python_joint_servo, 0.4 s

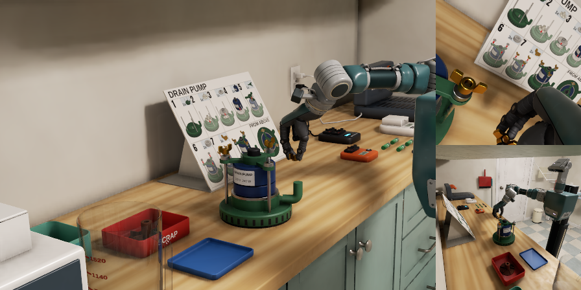R joints 94 57 -87 122 59 -84 76, 522 -162 119, 0 1 -100, 98 -17 0, 9, tips 15 33 124, 24 55 126, 6 58 125, -10 41 59, -21 40 54. Torso joints 652. Camera -275 1090 523, 62 -74 -25, -77 -63 -3
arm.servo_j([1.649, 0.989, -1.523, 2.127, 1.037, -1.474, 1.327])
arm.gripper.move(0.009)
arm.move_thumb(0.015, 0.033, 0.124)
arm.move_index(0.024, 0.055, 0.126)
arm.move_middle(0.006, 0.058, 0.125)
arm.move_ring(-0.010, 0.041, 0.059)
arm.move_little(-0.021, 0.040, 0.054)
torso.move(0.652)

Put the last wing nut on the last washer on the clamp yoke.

arm.servo_j([1.800, 0.857, -1.450, 2.094, 1.220, -1.595, 1.309])
arm.gripper.move(0.000)
arm.move_thumb(0.015, 0.038, 0.123)
arm.move_index(0.023, 0.052, 0.125)
arm.move_middle(0.006, 0.056, 0.124)
arm.move_little(-0.021, 0.041, 0.054)
